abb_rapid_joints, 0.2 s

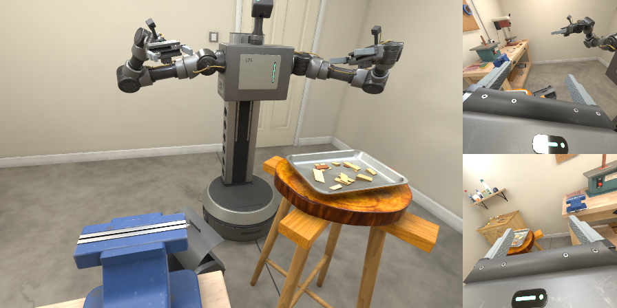R joints -15 73 68 142 -58 -8 -56, 440 -431 1181, 96 28 -7, 27 -95 -15, 110. L joints 73 54 -38 108 -43 36 -111, 514 169 1196, 9 -99 -7, -94 -6 -34, 110. Torso joints 631. Camera 1298 -463 1264, -85 25 -47, 25 97 5
T_ROB_R: MoveAbsJ [-15.0,72.8,68.1,141.7,-58.2,-8.1,-55.8], vmax, fine, tool0;
T_ROB_R: g_MoveTo 110.0;
T_ROB_L: MoveAbsJ [73.2,53.6,-38.5,108.0,-42.8,35.6,-111.1], vmax, fine, tool0;
T_ROB_L: g_MoveTo 110.0;
Set_torso [630.6];

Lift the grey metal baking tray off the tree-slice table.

T_ROB_R: MoveAbsJ [-15.1,72.4,67.9,141.9,-58.0,-8.3,-56.1], vmax, fine, tool0;
T_ROB_L: MoveAbsJ [72.7,53.8,-38.5,108.2,-42.6,35.6,-111.4], vmax, fine, tool0;
Set_torso [653.5];
